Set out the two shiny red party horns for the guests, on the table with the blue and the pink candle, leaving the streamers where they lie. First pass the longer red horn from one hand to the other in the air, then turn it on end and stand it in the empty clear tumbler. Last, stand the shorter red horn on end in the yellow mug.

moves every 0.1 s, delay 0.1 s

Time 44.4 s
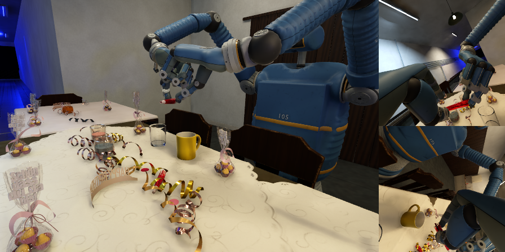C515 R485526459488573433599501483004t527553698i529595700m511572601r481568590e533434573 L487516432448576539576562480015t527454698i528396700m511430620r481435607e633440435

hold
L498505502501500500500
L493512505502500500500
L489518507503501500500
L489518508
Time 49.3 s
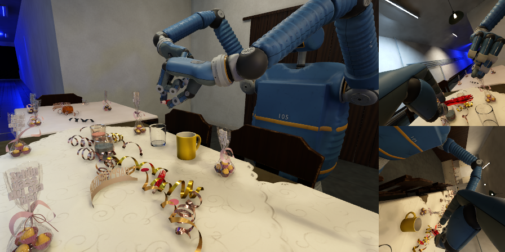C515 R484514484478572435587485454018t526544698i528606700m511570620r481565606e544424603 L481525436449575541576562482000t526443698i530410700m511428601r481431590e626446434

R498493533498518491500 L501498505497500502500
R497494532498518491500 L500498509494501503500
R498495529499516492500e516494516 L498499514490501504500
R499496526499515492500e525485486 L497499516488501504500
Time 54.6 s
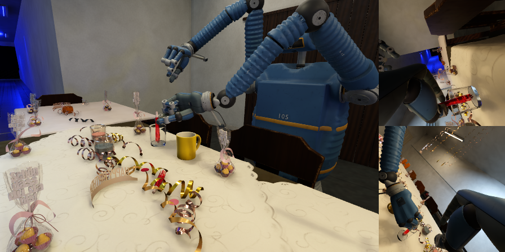C515 R476507539460582460483451415018t526544698i528606700m511570620r481565606e589412567 L467555487412534467539512409003t526446698i530407700m511427601r481431590e609453454

Lt500509500i498488500m500502510r500502508
Lt500507500m500501507r500502508
Lm500502510r500501509
Lm499499506r500502508
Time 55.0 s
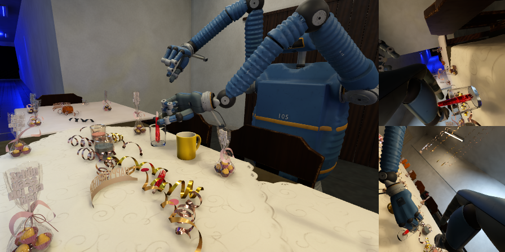C515 R476507539460582460483451415018t526544698i528606700m511570620r481565606e589412567 L467555487412534467539512409016t526455698i528395700m511429610r481433599e609453454

Lm499498505r500502507
Lm500500504
Lm500500503
Lr500500501
Lm500500503
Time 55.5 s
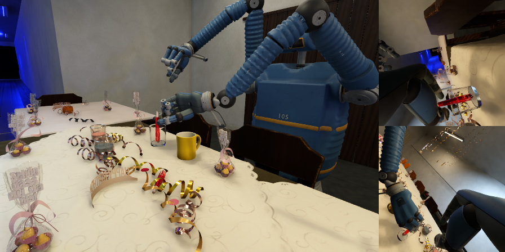C515 R476507539460582460483451415018t526544698i528606700m511570620r481565606e589412567 L467555487412534467539512409017t526455698i528395700m511429618r481435606e609453454

Lm500501502
Lm500501502
hold
L505496501
L512492504
L522484507
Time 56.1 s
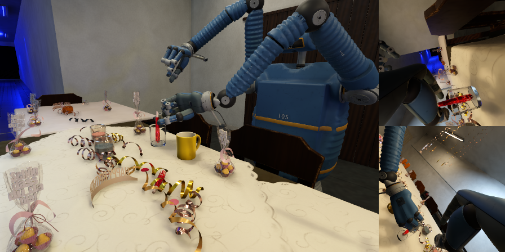C515 R476507539460582460483451415018t526544698i528606700m511570620r481565606e589412567 L468554488412534467539512409017t526455698i528395700m511430620r481435606e610452455

L531476509
L535466506
L534457500e534467498
L528455490501499498500e537469490
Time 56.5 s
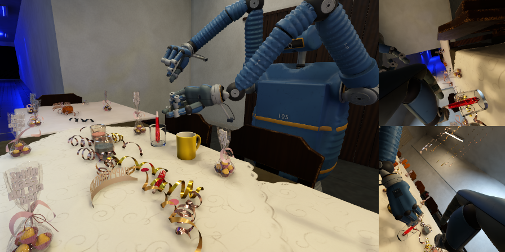C515 R476507539460582460484451415018t526544698i528606700m511570620r481565606e589412567 L478546490411533467538512408017t526455698i528395700m511430620r481435606e616444457

L519459479504496494500e536475485
L507472472507494490500
L496489468509492487500
L489502465510490486500t500498500i500504499
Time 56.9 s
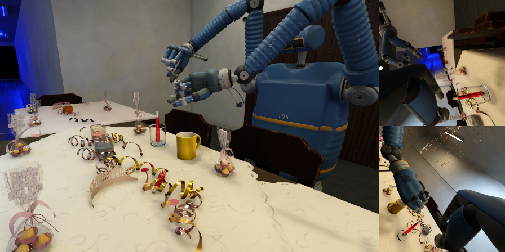C515 R476507539460582460484451415018t526544698i528606700m511570620r481565606e589412567 L484533482417542465544514411017t526455698i528395700m511430620r481435606e630433453

L486508463511488486500t501492498i502511497m500500497r500500497
L488508462510487486500t500497499i500504499m499500500r501500500
L490508461509487487500t500492498i501508498m500500497r500500497
L492508460508486488500t501487497i502512497m500501495r500500495
